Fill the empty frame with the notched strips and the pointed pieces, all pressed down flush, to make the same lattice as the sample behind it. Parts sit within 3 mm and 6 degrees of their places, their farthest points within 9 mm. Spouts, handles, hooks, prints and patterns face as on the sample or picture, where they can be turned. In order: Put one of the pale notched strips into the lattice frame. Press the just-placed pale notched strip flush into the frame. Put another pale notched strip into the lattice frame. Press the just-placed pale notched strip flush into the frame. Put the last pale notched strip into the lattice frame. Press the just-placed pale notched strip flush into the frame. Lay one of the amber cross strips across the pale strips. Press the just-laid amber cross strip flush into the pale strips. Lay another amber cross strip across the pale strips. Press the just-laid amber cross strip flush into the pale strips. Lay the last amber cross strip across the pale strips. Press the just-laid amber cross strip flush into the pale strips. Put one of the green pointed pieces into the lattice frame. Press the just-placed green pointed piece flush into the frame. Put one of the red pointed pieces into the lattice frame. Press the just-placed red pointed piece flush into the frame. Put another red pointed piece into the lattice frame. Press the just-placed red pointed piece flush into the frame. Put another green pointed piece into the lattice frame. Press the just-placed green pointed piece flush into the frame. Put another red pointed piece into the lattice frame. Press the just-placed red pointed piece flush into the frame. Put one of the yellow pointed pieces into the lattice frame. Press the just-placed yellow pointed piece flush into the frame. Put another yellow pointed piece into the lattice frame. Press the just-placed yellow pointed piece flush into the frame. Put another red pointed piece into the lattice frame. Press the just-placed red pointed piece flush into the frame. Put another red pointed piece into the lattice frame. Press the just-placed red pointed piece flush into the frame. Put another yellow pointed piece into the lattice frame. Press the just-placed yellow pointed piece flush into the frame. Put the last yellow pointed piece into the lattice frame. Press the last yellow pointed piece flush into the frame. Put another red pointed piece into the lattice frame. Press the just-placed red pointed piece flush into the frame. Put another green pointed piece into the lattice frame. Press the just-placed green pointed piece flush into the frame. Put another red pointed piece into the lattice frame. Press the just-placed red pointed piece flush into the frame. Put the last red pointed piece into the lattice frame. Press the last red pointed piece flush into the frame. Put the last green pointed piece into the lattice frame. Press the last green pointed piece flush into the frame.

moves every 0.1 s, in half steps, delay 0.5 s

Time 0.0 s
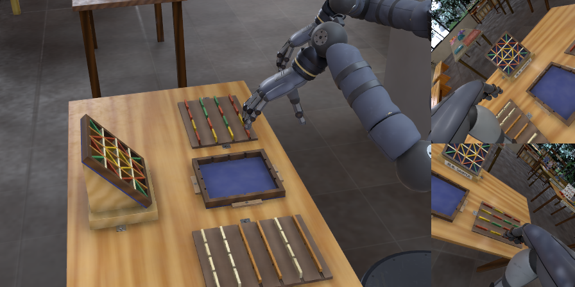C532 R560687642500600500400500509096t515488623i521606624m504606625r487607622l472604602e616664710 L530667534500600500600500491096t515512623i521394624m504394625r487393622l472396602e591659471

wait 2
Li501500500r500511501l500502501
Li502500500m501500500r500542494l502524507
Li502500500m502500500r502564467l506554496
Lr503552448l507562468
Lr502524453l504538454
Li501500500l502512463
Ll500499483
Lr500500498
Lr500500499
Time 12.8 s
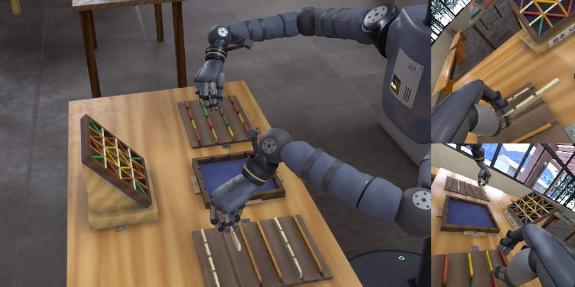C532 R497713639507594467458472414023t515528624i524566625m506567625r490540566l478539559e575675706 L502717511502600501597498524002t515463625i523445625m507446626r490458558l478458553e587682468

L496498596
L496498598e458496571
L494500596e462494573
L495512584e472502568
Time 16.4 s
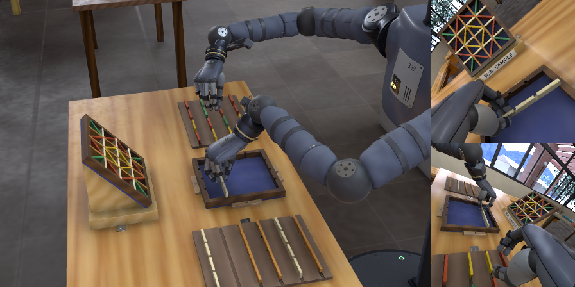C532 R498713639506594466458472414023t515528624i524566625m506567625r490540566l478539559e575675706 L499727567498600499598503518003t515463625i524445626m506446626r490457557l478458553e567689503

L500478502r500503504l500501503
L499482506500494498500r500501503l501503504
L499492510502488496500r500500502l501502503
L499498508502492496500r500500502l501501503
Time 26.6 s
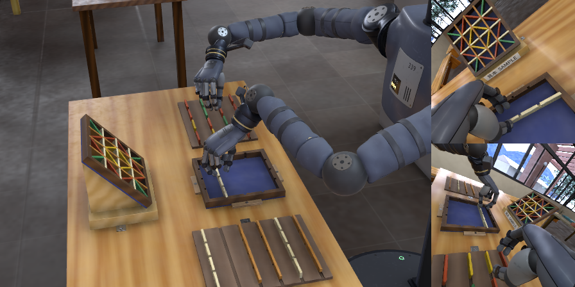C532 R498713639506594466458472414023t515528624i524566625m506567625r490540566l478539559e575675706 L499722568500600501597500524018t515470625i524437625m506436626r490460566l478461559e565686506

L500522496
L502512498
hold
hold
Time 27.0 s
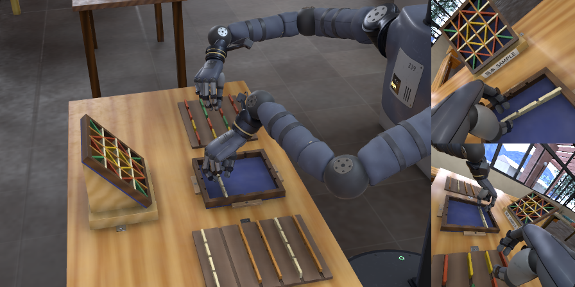C532 R498713639506594466458472414023t515528624i524566625m506567625r490540566l478539559e575675706 L499727567500600500597500524018t515470625i524437625m506436626r490460566l478461559e566688505

hold
L498498498t500494500i500504500m500506500
hold
L498498500498498500500t500494500i500505500m500506500
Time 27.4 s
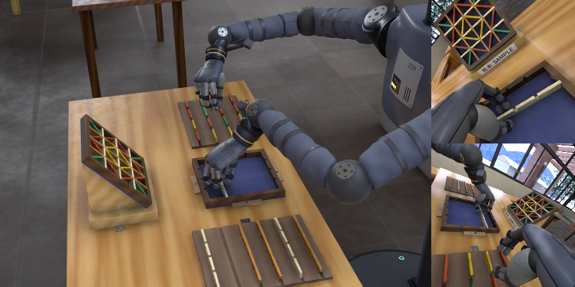C532 R498713639506594466458472414023t515528624i524566625m506567625r490540566l478539559e575675706 L499731567500600500597500524018t515470625i524437625m506436626r490460566l478461559e567690504

L500500500t500495500i500505500m500506500
Lt500495500i500505500m500506500
Lt500500499i500505500m500506499
L500498500i500505500m500501499
L500492500t500495499i500501500m500503499
L500484500t501489498i499501499m500504498r500500499l501500499
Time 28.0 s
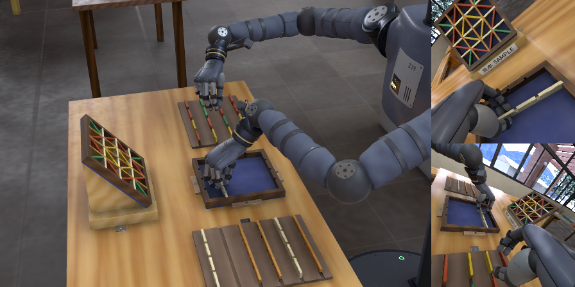C532 R498713639506594466458472414023t515528624i524566625m506567625r490540566l478539559e575675706 L499731566500600500597500524008t515464625i524440625m506442626r490460566l478461559e567690505

L502472500t501487497i499501498m500505498r500500497l501500497
L500462500i499503499e493480493
L500452500t501490497i499504499m499506497r500500497e490474495
L500444498r500500497l500500498e490472497
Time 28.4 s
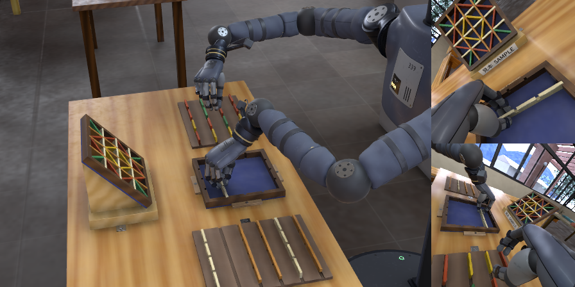C532 R498713639506594466458472414023t515528624i524566625m506567625r490540566l478539559e575675706 L499731566500600499597500524004t515465625i524446626m506446626r490460566l478461559e567690505

L500432500l500500498e488466499
L502424500r500500497l500499498
L502422500
L500424500t500490497m500505498r500499498l500499498
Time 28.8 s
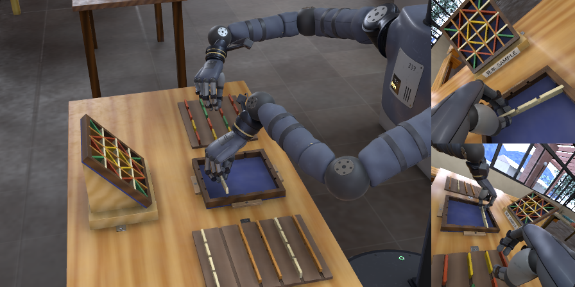C532 R498713639507594466458472414023t515528624i524566625m506567625r490540566l478539559e575675706 L499724566500600499597500524002t515462625i524445625m507445626r490460563l479461557e565686504

L500430500
L500438500e490454499
L500450500r499499499l500499499e493446491
L500460498e494458495
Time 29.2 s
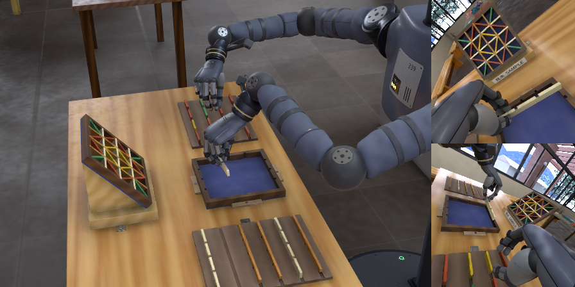C532 R498713639506594466458472414023t515528624i524566625m506567625r490540566l478539559e575675706 L499711566500600499597500524002t515462625i523445626m506446626r490460561l479461555e563680504

L500470498e499472494
L500480500e498478498
L500490500e500488496
hold
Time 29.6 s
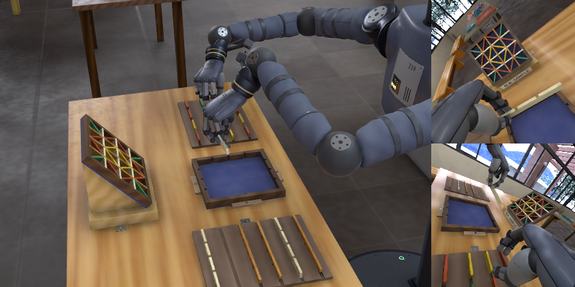C532 R498713639506594466458472414023t515528624i524566625m506567625r490540566l478539559e575675706 L499695567500600499597500524002t515462625i523445626m507445626r490459559l479460553e561671505

hold
hold
L500512500
L500530500
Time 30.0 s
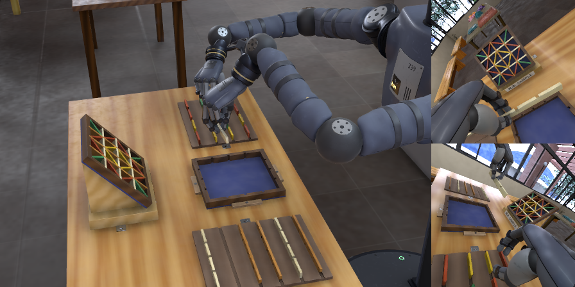C532 R498713639506594466458472414023t515528624i524566625m506567625r490540566l478539559e575675706 L499688566500600499597500524002t515462625i523445626m507445626r490458558l478459552e560663504

L498554500500502502500
L498574500
L500586500500502500500
L500590500500502500500e513544491
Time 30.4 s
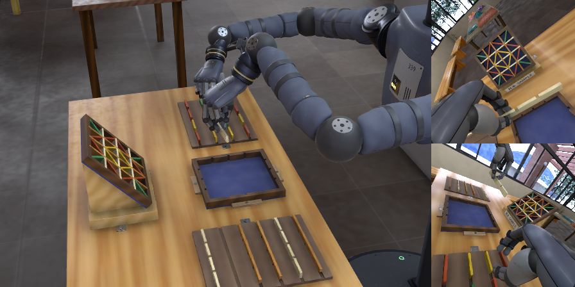C532 R498713639506594466458472414023t515528624i524566625m506567625r490540566l478539559e575675706 L499688566500600499597500524002t515462625i523445626m507445626r490458558l478459552e560663504

L500588500500504502500e513540493
L500580500e512538495
L500560500
L500538500
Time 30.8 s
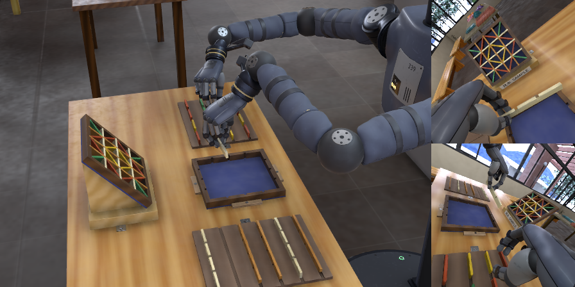C532 R498713639506594466458472414023t515528624i524566625m506567625r490540566l478539559e575675706 L499702566500600499597501523002t515462625i523445626m507445626r490458558l478459552e561670503

L500518500
hold
hold
L504504498509502511500
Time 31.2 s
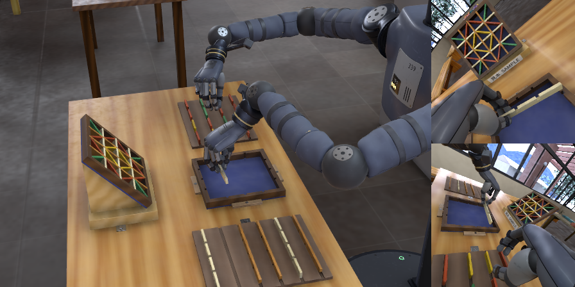C532 R498713639506594467458472414023t515528624i524566625m506567625r490540566l478539559e575675706 L499721566499600499598501521002t515462625i523445626m507445626r490458558l478459552e564681502

L508508495514502521500
L508510495511502515500
L504508498
hold
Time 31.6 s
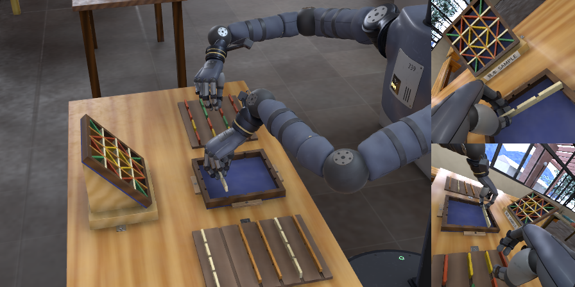C532 R498713639506594466458472414023t515528624i524566625m506567625r490540566l478539559e575675706 L499724566499600499598501521002t515462625i523445626m507445626r490458558l478459552e564682502

hold
hold
hold
hold
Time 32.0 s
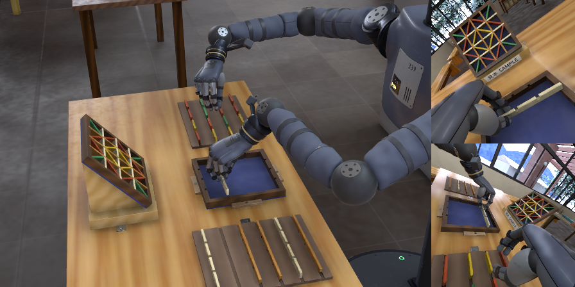C532 R498712639506594467458472414023t515528624i524566625m506567625r490540566l478539559e575675706 L500725566489599506597509520002t515462625i523445626m507445626r490458558l478459552e568686497

hold
L498500500504500500500
L498500498506500501500
hold
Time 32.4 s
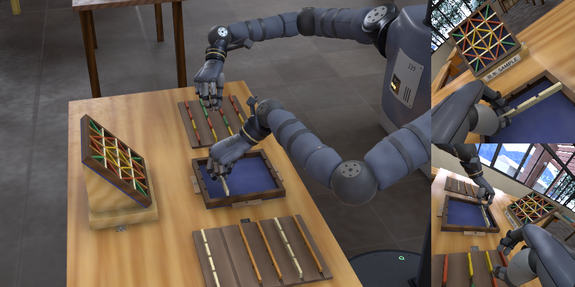C532 R498713639506594466458472414023t515528624i524566625m506567625r490540566l478539559e575675706 L499726566489599506597509520002t515462625i523445626m507445626r490458558l478459552e568686497

hold
hold
L500502500502500502500
L502504498t499491497r500499499
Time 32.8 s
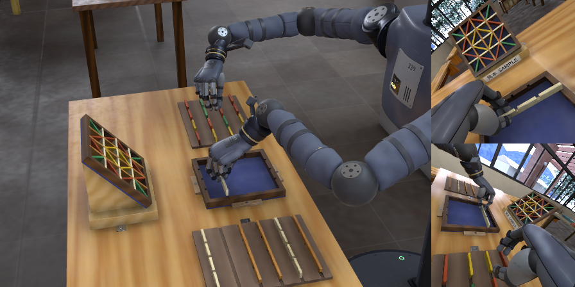C532 R498713639506594466458472414023t515528624i524566625m506567625r490540566l478539559e575675706 L499726566489599508597509520002t515462625i523445626m507445626r490458558l478459552e568686496

L502506498
L500506500
L500506502
L500508500
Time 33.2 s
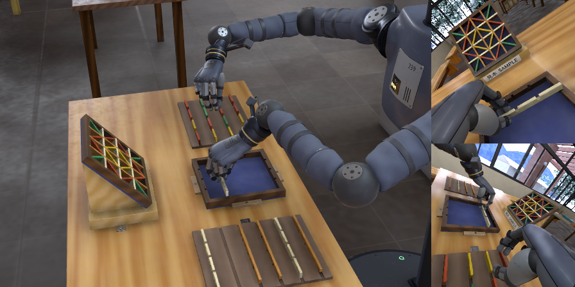C532 R498713639506594466458472414023t515528624i524566625m506567625r490540566l478539559e575675706 L499726566489599509597509521002t515462625i523445626m507445626r490458558l478459552e569686496

hold
hold
L500508500t500488496i499504498m499506497
L500510500t501479492i499509496m499510495r500500501
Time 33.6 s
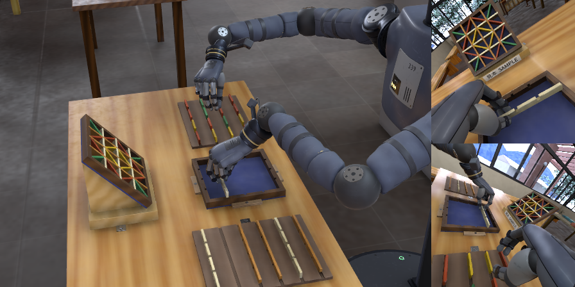C532 R498713639506594466458472414023t515528624i524566625m506567625r490540566l478539559e575675706 L499727566488599510597510521002t515462625i523445626m507446626r490458557l478459552e569687495

Lt503470487i498513494m499514493
L500512500r500500499
L500514500r500499498l500500499
L500516500t502470486i496511495m496514493
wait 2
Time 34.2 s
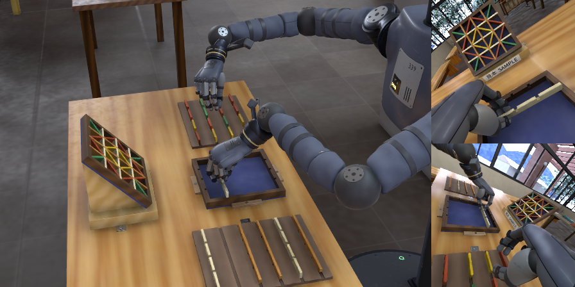C532 R498713639506594466458472414023t515528624i524566625m506567625r490540566l478539559e575675706 L499727566488599510597510521001t514462625i523446625m506446626r490458557l478459552e569688495

hold
L500504500500500500500t502477491i498509497m496512494
L500498500t500492498i499503499m498504499
L500498500t500501500i500499500m501500500
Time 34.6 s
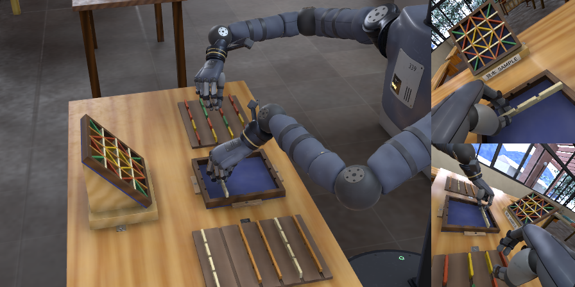C532 R498712639506594466458472414023t515528624i524566625m506567625r490540566l478539559e575675706 L499728566487599510597510521000t515461625i525446625m509446626r490457556l478459551e570688495

L500498500t500502500i500498500m501498500
L500494500t500503499i500497499m501497499
L500488500t500504500i500496500m501496499e496488496
L500478500t500504499i500495500m499494499r500502503l500501501
L500474500t500502500i500497501m498496500r500503504l501502505
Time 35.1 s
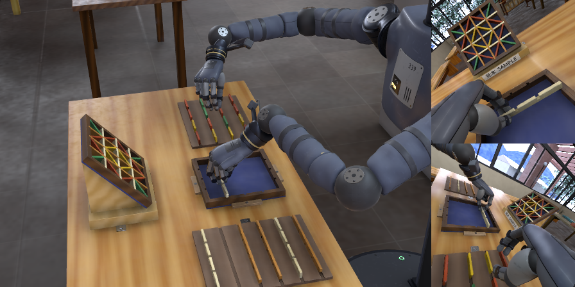C532 R498713639506594466458472414023t515528624i524566625m506567625r490540566l478539559e575675706 L499728566488599510597510521002t515462625i524446625m508446626r490457556l478459551e570688495

L500482504495498494500r500502507l501501504
L497492510489496487500m498500500
L495496514487494485500r500500504l500500502
L495498512489494485500
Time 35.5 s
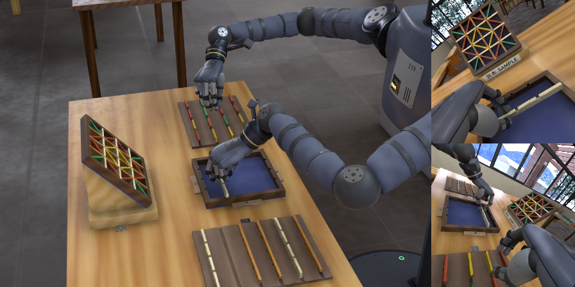C532 R498713639506594466458472414023t515528624i524566625m506567625r490540566l478539559e575675706 L499726566487599510597510521009t515466625i524442625m510442625r490457556l478459551e569686495

L497498506493496489500r500500502l500500502
Lr500500502
Ll500500502
hold
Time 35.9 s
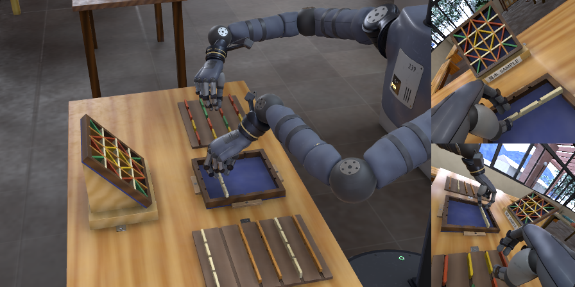C532 R498713639506594467458472414023t515528624i524566625m506567625r490540566l478539559e575675706 L499723567492600506597506522013t515467625i524440626m507439625r490460563l478460555e566684498

Lt500495500i500505500m500504500l501501502
L500502500t500494500i500506500m500505500
Lt500494500i500506500m500505500
L500504500t500494500i500506500m500505500
